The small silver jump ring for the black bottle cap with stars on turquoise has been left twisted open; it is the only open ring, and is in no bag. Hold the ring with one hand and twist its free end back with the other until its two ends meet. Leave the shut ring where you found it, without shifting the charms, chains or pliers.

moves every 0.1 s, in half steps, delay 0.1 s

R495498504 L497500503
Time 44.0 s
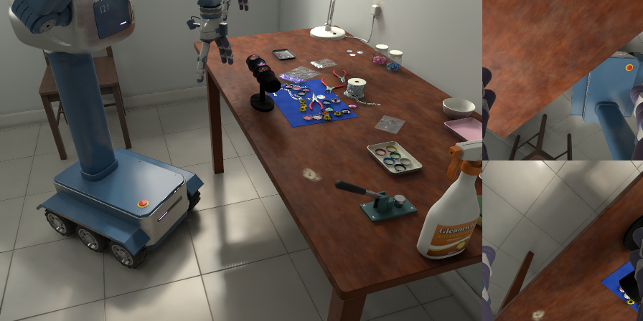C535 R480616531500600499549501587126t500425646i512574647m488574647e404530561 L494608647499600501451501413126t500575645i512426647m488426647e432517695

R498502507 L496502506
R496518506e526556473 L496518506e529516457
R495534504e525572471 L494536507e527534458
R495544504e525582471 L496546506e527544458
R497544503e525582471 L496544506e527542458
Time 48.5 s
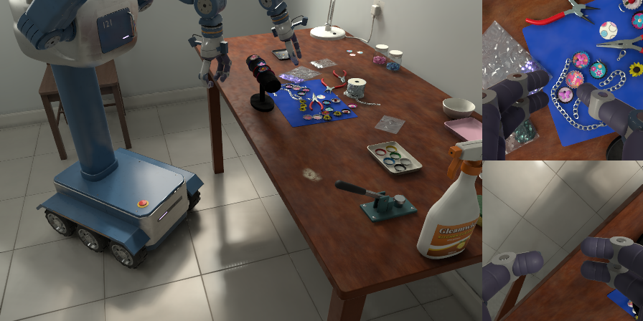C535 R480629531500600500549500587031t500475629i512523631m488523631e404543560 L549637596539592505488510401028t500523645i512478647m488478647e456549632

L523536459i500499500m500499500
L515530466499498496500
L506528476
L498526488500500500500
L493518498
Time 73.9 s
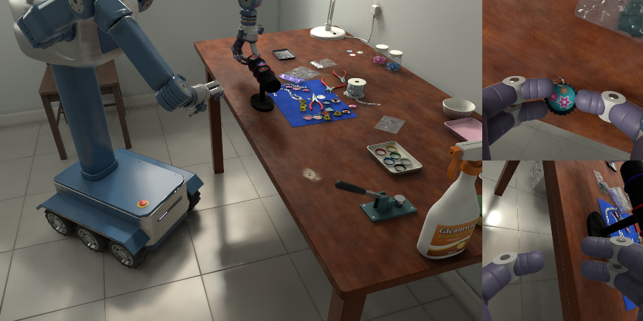C535 R475645535535548580574433507030t500476630i512523631m488523631e401560522 L501650622490599491568501427020t500520630i512485629m488480630e453537661

R499516509526522495500 L442504460485472512500
R501516508523524493500 L451504455485472512500
R502516510521524494500 L457506450485474512500
R502516510521524494500 L466506444485474510500
R502516510521526494500 L473508440484472508500
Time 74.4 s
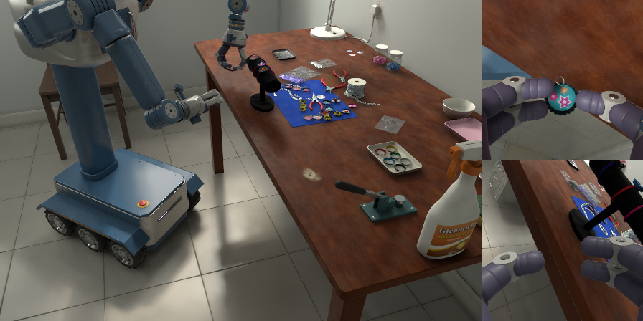C535 R476649537554528580569431478030t500476630i512523631m488523631e401566518 L488652610484596476584501446020t500520631i512485629m488480630e449534657

R502518510521526494500 L482508436483472506500
R504518511519526495500 L488508434481472507500
R505516513519526495500 L494508434481472505500
R507514512519526495500 L499508434482472505500
R507516512518526495500 L502508433482472505500
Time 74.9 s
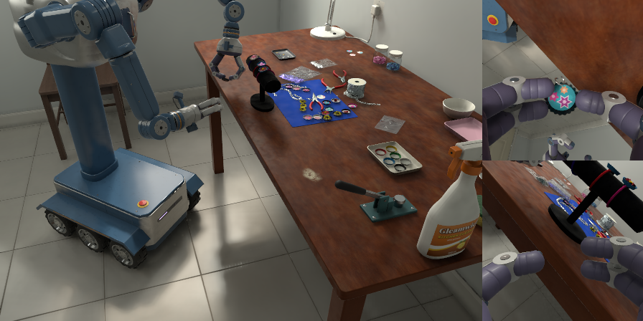C535 R479654540572511568557435450030t500476630i512523631m488523631e404572518 L485654593487590459595500469020t500520631i512485629m488480630e448535645

R507516512516528496500 L506508431482472503500t500495497m500506498
R508516514516528496500 L508508431484472502500
R508514514513528495500 L509506433484472502500
R510516515513528495500 L511506432483472500500
R510514515514528497500 L509506434485472499500
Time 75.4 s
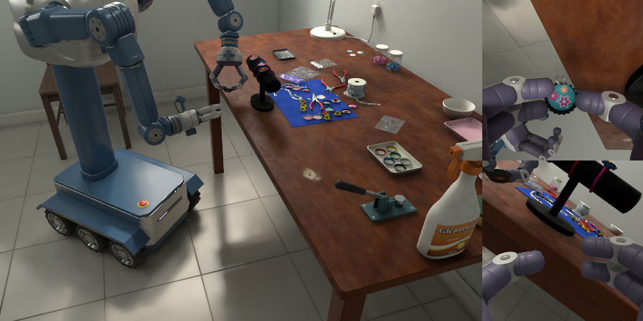C535 R482658542587500549539441430030t500476630i512523631m488523631e410578524 L488656575496584446600501494020t500519630i512485629m488480631e445539631

R510516515512528498500 L511506434487472499500
R510514515509528496500 L511504434486474497500
R509514514509528496500 L509504439488478496500
R509510512508524499500 L508504448489486498500
R507510512506520500500 L508502459491492499500
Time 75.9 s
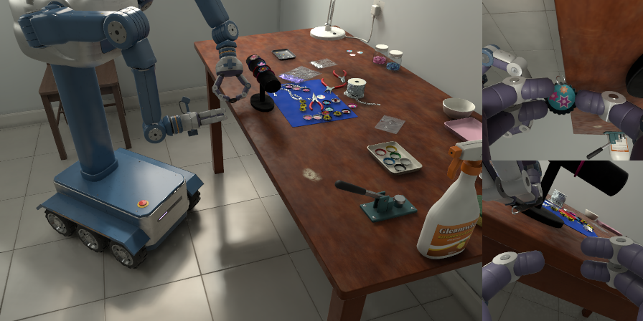C535 R486662544596494526519448417030t500476630i512523631m488523631e417584536 L492658559511578438599500517020t500519630i512485629m488480631e440545618

R506506511504516499500 L506502466
R505504507502512499500 L502502476496498500500
R502502506502508499500 L500500483
L497498493497500499500
R497498503500502500500
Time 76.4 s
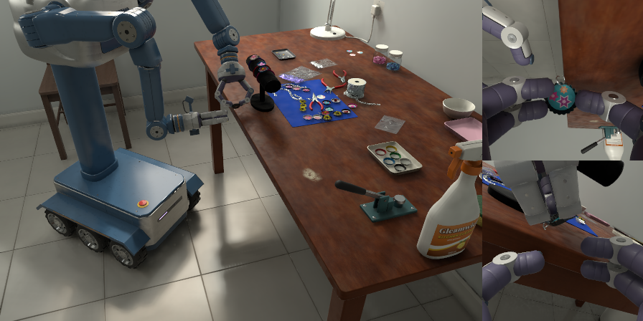C535 R487664546599493515510450414030t500476630i512523631m488523631e420587544 L495659551513575435598501520020t500519630i512485629m488480631e440549613

R498498501
hold
L492500501
R499498503
R501498504 L489502500
R504498505 L487504501
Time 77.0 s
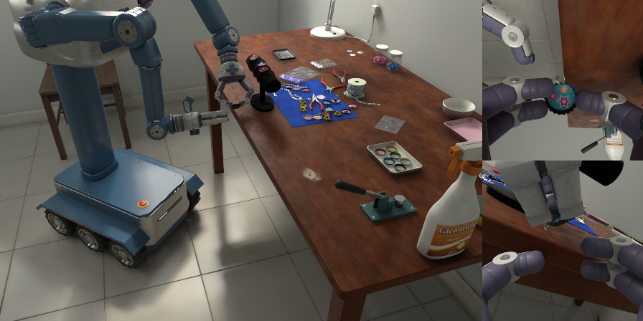C535 R488664546599493515509450414030t500476630i512523631m488523631e420587545 L495659551513575435598500520020t500519630i512485629m488480631e440549613

R504498505 L487508501
R506498504 L490508502
R506498504 L492508501
R506496504 L492506501
R504496505 L492506501
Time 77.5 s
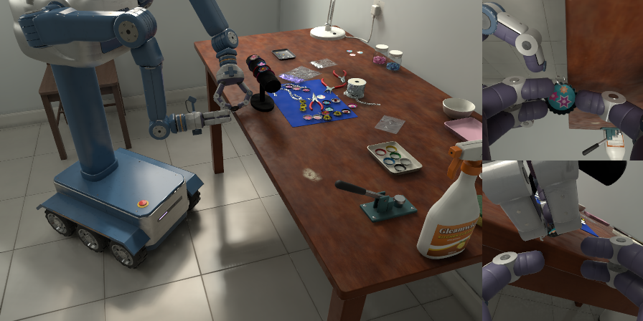C535 R490664546599493515509450414030t500476630i512523631m488523631e420587545 L493661551513575435598500520020t500519630i512485629m488480631e440550612

R504496505 L493504503
R501498504 L494504502
hold
hold
hold
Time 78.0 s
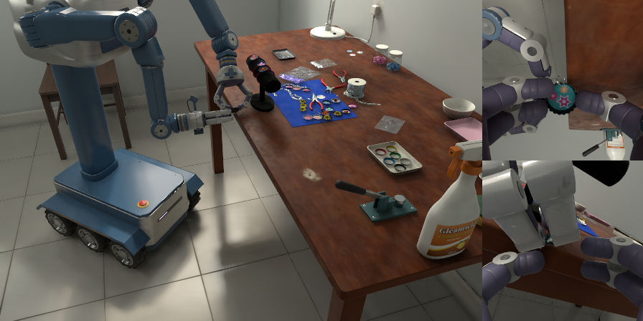C535 R491664547599493515509450414030t500476630i512523631m488523631e420587546 L493662551513575435598500520020t500519630i512485629m488480631e440551612

hold
hold
L492500501
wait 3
R499498503 L493500503
R500498504 L493502503
R500500504 L494502502
R500500504 L496502501
R501498504
R502498506 L494500502
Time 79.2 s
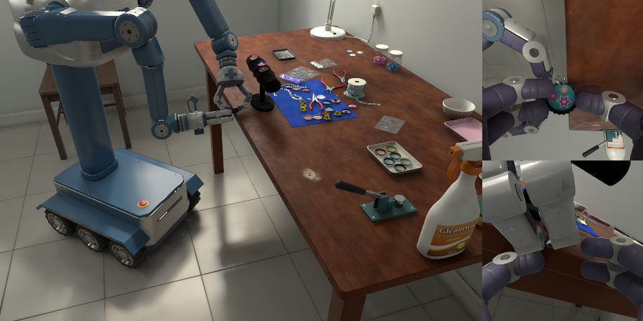C535 R491664547599493515509450414030t500476630i512523631m488523631e420588546 L493663551513575435598500520020t500519630i512485629m488480631e441551612

hold
R501498504
R501496504 Lt500495496m500506498
R501496504
R501496504
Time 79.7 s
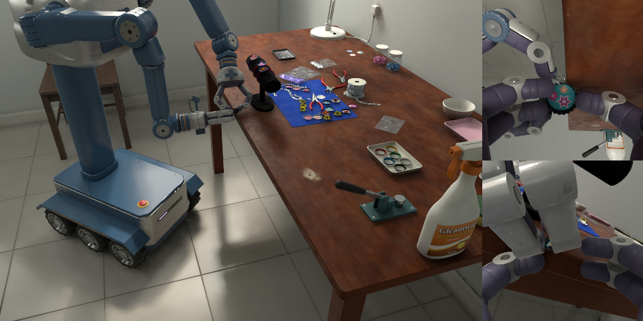C535 R492664547599493515509450414030t500476630i512523631m488523631e421588547 L494663551513575435598500520020t500519630i512485629m488480631e441551612

R501498504
hold
hold
hold
hold
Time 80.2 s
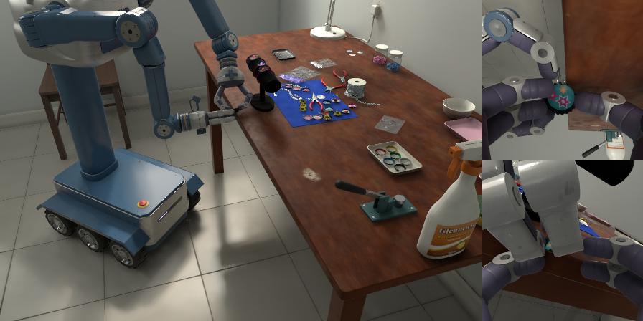C535 R493664547599493515509450414030t500476630i512523631m488523631e421588547 L494663551513575435598500520019t500519629i512485629m488479632e441551612

hold
R494496502 L494498502
hold
hold
R497496503 L494498502
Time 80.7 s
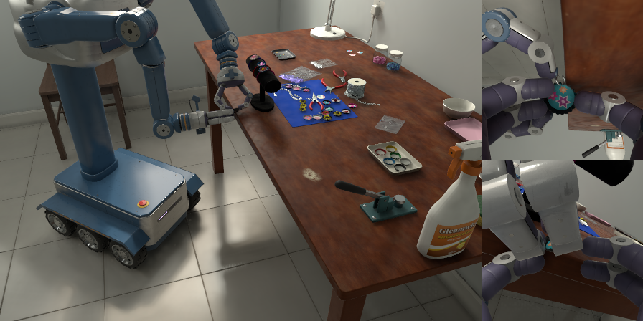C535 R493664548599493515509450414030t500476630i512523631m488523631e421588547 L494663551513575435598500520019t500519629i512485629m488479632e441551612

R498496505
Lt500496498m500508496
hold
R499498503
R500498504
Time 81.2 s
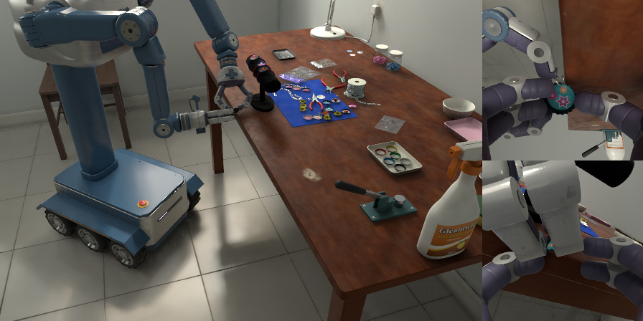C535 R493664548599493515509450414030t500476630i512523631m488523631e421588548 L494663551513575435598500520019t500519629i512485629m488479632e441551612

R500498504
hold
R501498502
hold
hold
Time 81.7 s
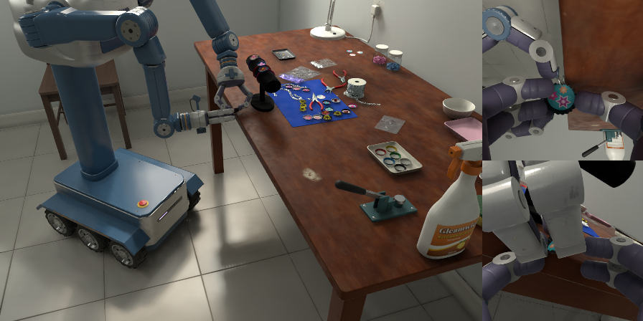C535 R493664548599493515509450414030t500476630i512523631m488523631e421588548 L494663551513575435598500520019t500519629i512485629m488479631e441551612

hold
R499496503
R501496504
hold
R503498503
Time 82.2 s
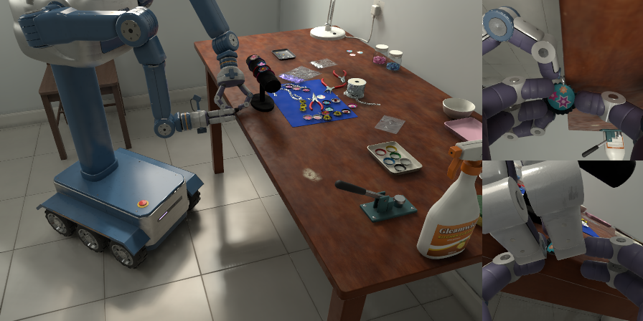C535 R494664548599493515509450414030t500476629i512523631m488523631e421588548 L494663551513575435598500520019t500519629i512485629m488479631e441551612

R503498503 Lt500496499
hold
hold
hold
R503498503t500499502
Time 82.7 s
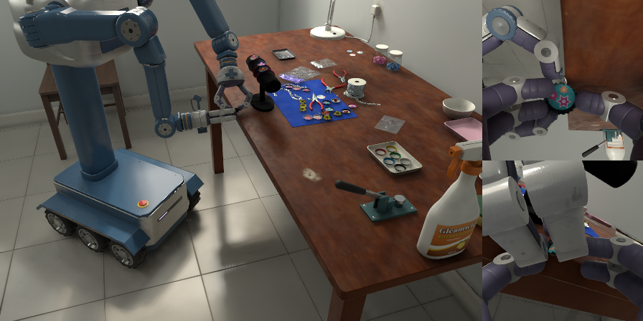C535 R494664548599493515509450414030t500476629i512523631m488523631e421588548 L494663551513575435598500520020t500519630i512485629m488480631e441551612

R506498504
R508498503
R510498503
Rt500497503 L496500501
Rt500497504
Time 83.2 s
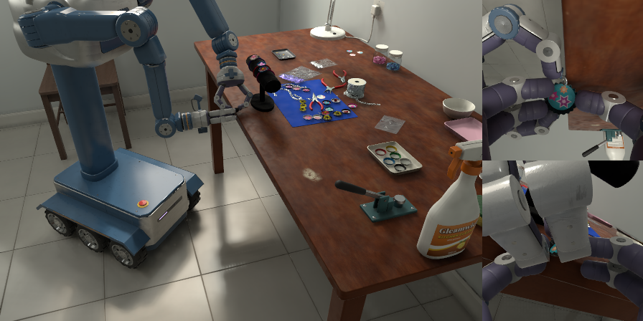C535 R494664549599493515510450414029t500478628i512523631m488523631e421588549 L494663551513575435598500520020t500519630i512485629m488480631e441551612

hold
Rt500496505
R508496503
R510496505t500495505
R515496505t500495505
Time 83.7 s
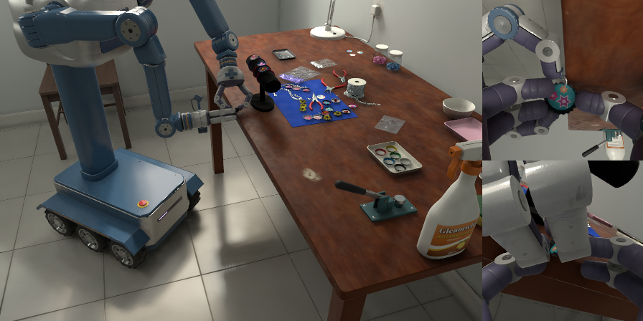C535 R494664549599493515510450414029t500478628i512523631m488523631e421588549 L494663551513575435598500520020t500519630i512485629m488480631e441551612

R517496506
R517496506t500494506
R515498505t500495505 L496502501
hold
Rt500494506
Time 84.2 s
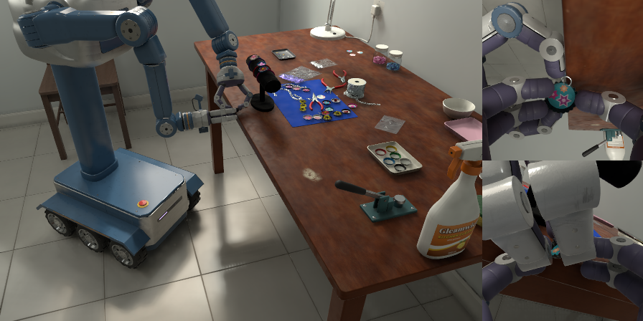C535 R495664549599493516510450414028t500478628i512523631m488523631e421588549 L494662551513575435598500520019t500519630i512485629m488480631e441551612

Rt500493506
hold
R510498503t500492506
R504498500 L494500502
R500498500t500492506
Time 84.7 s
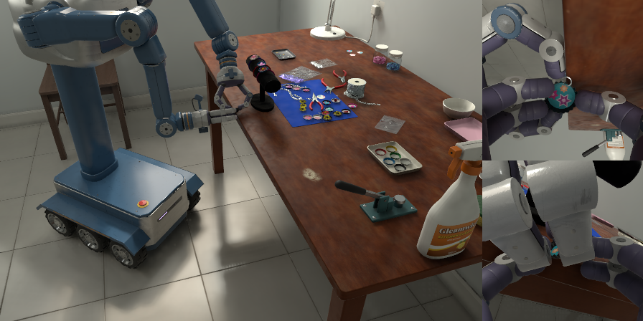C535 R495664549599493516510450414029t500477629i512523631m488523631e421588549 L494663551513575435598500520019t500519630i512485629m488480631e441551612

R495500498
R490502497 L494500500
R486502497 L492500501
R484500497t500497501 L489498500
R483498496t500503497 L489498500
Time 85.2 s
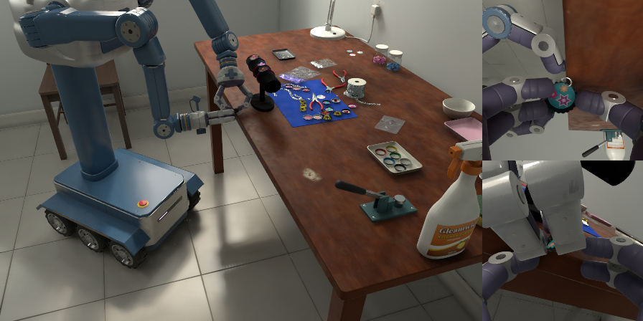C535 R492665548599493515509450414036t500470634i512523631m488523631e421588547 L494663551513575435598500520019t500519630i512485629m488480631e441551612

R486498497t500505496 L489498500
R490498497t500505496 L489500500
hold
Rt500502499 L490500502
L490498502
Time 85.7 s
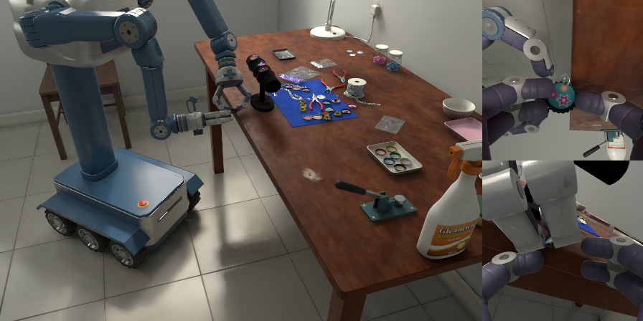C535 R490665547599493515509450414031t500475630i512523631m488523631e420588546 L493663551513575435598500520019t500519630i512485629m488480631e440551611

hold
hold
hold
L494500500498500501500
L494500500496500500500
L494500502494500500500
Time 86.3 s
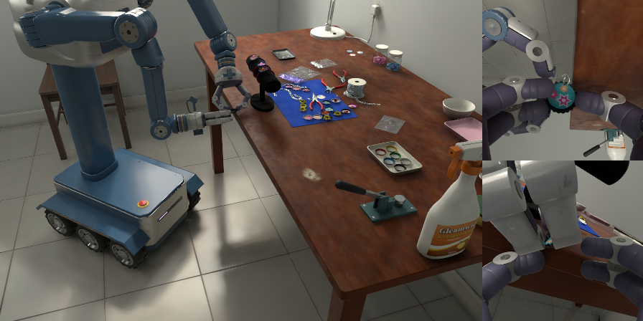C535 R490665547599493515509450414030t500476630i512523631m488523631e420588546 L492663550513575435598500520019t500519630i512485629m488480631e439551611

L495500504491500499500
R500496504 L495500504489500500500
L495498504487500501500
L495498504489500500500
L494500502489500500500
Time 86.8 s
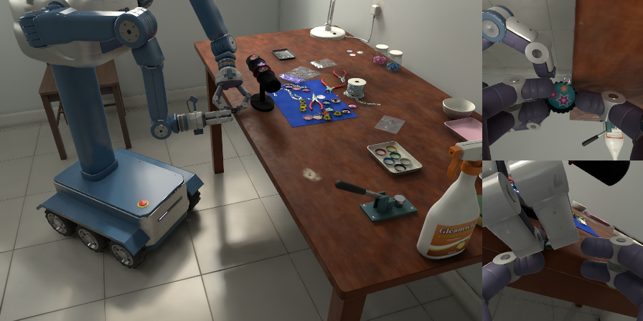C535 R491664547599493515509450414030t500476630i512523631m488523631e420588546 L493663551513569429598502520019t500519630i512485629m488480631e442552613

R499498503 L494500500491500499500
hold
L496498501497500499500
R497496503
L494498502
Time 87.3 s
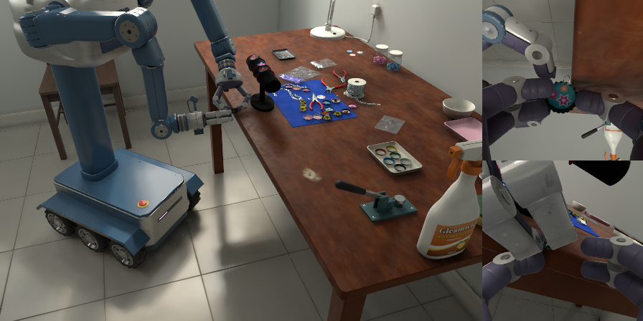C535 R491664547599493515509450414030t500476630i512523631m488523631e420588546 L493663551514565425598502520019t500519630i512485629m488480631e444553613

hold
hold
R499498503
R501498504 L496498501
R501498504 L498498501
R501496504 L499498503
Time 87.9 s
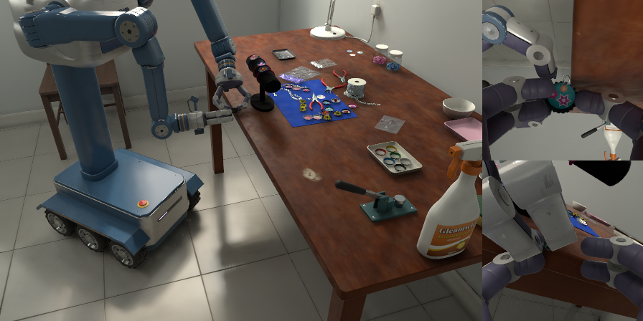C535 R491664547599493515509450414030t500476630i512523631m488523631e420588547 L493663551514565425598502520019t500519630i512485629m488480631e444553614

R501496504
R502496506 L496498501t500495497i500501500
R501498504 L496498501
R501498504
L496498501
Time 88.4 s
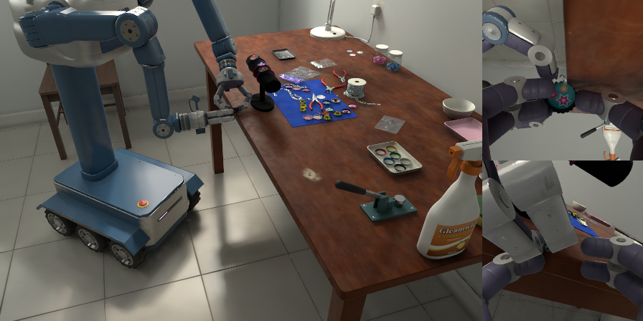C535 R492664547599493515509450414030t500476630i512523631m488523631e421588547 L493663551514565425598502520019t500519630i512486629m488480631e445553614

hold
hold
hold
R497496503497500499500
R497494503492500497500
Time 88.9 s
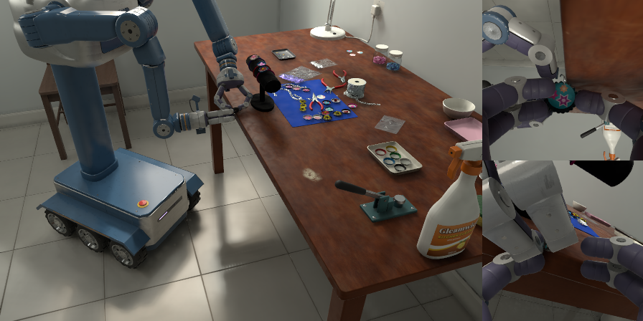C535 R493664548599493515509450414030t500476630i512523631m488523631e421588547 L494663551514565425598502520019t500519630i512486629m488480631e445553614

R498494505490500495500
R498496505490500497500
R498496505490500497500 L496498501
R497496503490500497500
R499496503493500498500
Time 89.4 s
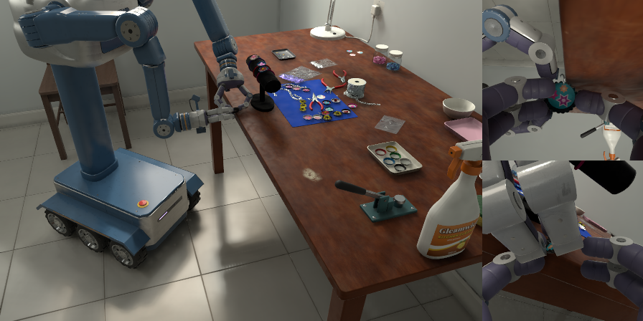C535 R493663548598491515507442419030t500476630i512523631m488523631e421588548 L494663551514565425598502520019t500519630i512486629m488480631e445553615

hold
hold
R497498503
hold
hold
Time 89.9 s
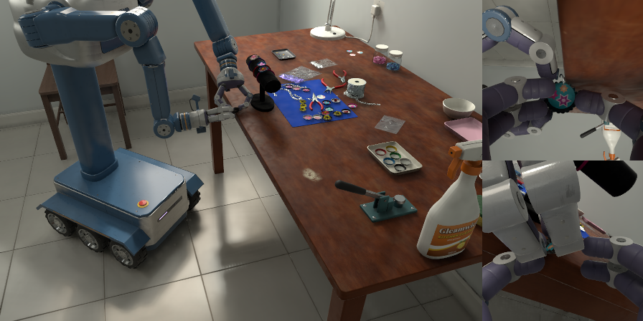C535 R493663548598491515507441420030t500476630i512523631m488523631e421588548 L494663551514565425598502520019t500519630i512486629m488480631e445553615

R499498503
R501498504
R503498503
R503498503
hold
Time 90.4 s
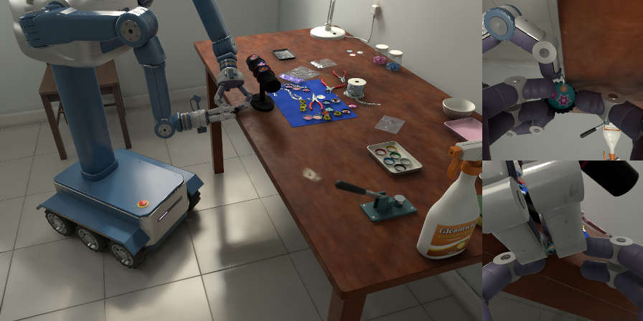C535 R493664548598492515507441420030t500476629i512523631m488523631e421588548 L494663551514565425598502520019t500519630i512486629m488480631e445553615

hold
hold
R499496503t500499501
R501496502 L496498501
R503496503
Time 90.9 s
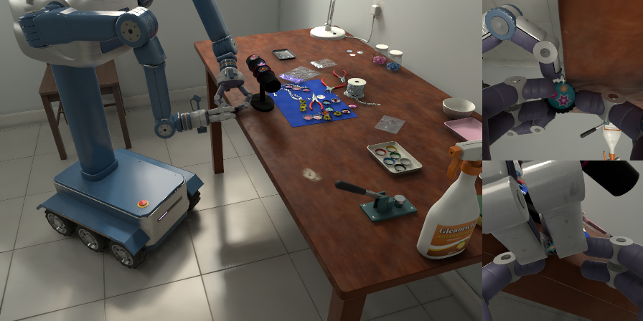C535 R494664548598492515507441420030t500476629i512523631m488523631e421588548 L494663551514565425598502520019t500519630i512486629m488480631e445553615

R504496505
R506496504499500498500 L496500501m500507498
R506496504t500498502
L496500501
Rt500497503 Lt500496498m500507497
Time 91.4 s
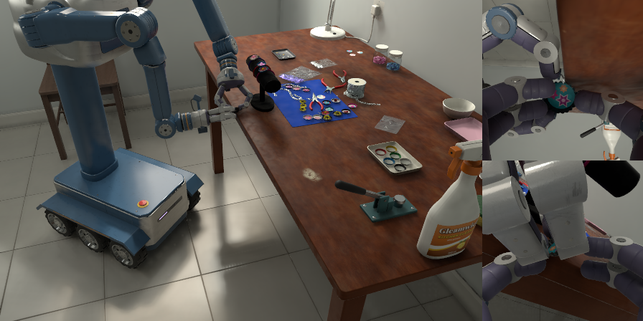C535 R494664549598491516507440420029t500477628i512523631m488523631e421588548 L494662551514565425598502520019t500519630i512486629m488479632e446553615

hold
Rt500497504
Rt500496504
Lt500497499i500499501
Rt500496504 Lt500498499i500498501m500506497
hold
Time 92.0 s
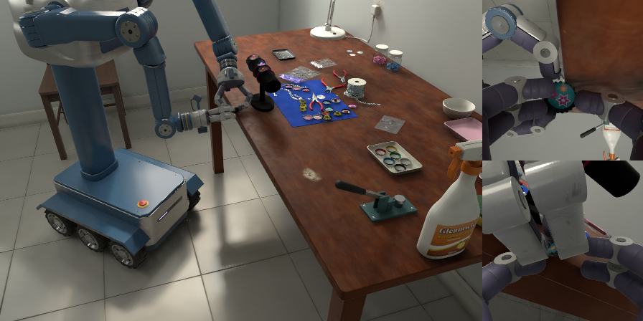C535 R494664549598491516508440420029t500477628i512523631m488523631e421588548 L494662551514565425598502520019t500519630i512486629m488479632e446553615

Rt500495505
hold
hold
L499500503
hold
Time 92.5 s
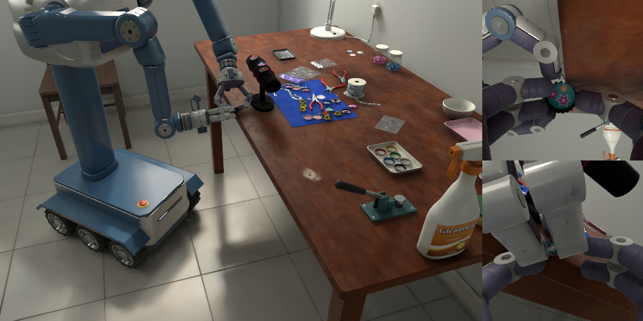C535 R494664548598491516508440420030t500477629i512523631m488523631e421588548 L494662551514565425598502520020t500519630i512484629m488480631e446553615

Rt500495505
L496500501
Lt500497499
Rt500495504 Li500501500m500507497
Rt500495504 Lm500506497
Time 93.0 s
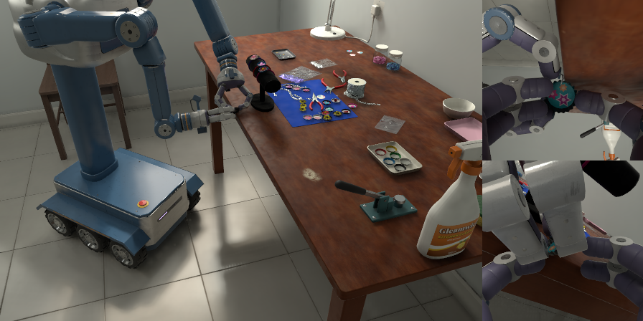C535 R493664548598491516508440420030t500476630i512523631m488523631e421588548 L494663551514565425598502520020t500519630i512484629m488480631e446553615

R501498504t500497502 Lt500495498i500502500m500507497
R496496501t500497501 Lt500494497i500502499m500507497
R496496501t500498501 L496498501m500508497
R496496501t500499500 L498496501
R497496503 L497496499t500495498m500507497
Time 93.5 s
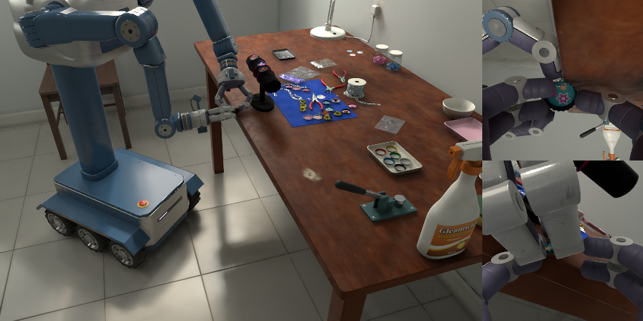C535 R494663548598491516507440420033t500473632i512523631m488523631e421588548 L494663552514565425598502520019t500519630i512486629m488480631e446553615

Rt500501499
Rt500502498 L496496500i500499501
R496496501t500501498i500501500m500501500 L496496500
R494498500t500498499i500503500m500503500 Lt500496498
R491498499501498502500
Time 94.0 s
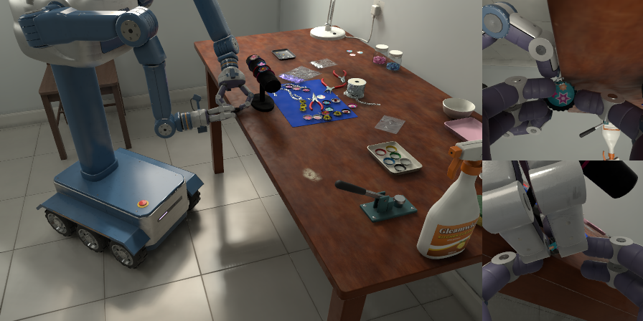C535 R494663548598491515507440420032t500475630i512523631m488523631e421588548 L495662551514565425598502520019t500519630i512486629m488480631e446553615

R490498497500494504500 L492498501
R492498495498492505500 L491498499
R494498496498490507500 L489500500t500497498m500506497
R497498497497488510500 L491500499
R499496498498488507500 L491500499i500499500
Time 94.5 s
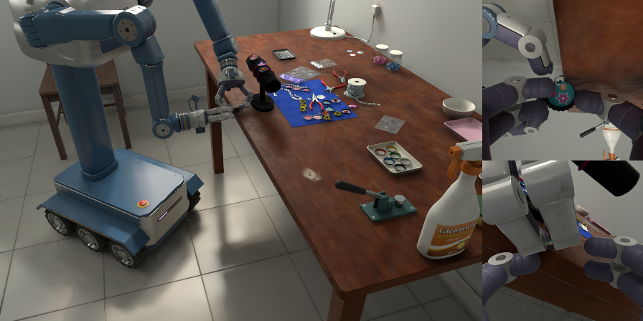C535 R492663547598495520513440421037t500472630i512526631m488526631e420586544 L494662551514565425598502520019t500519630i512486629m488480631e445553615

R497498499498492505500 L494500500
R498498501499496503500 Lt500496498
L494500500
Li500501500m500506498
hold
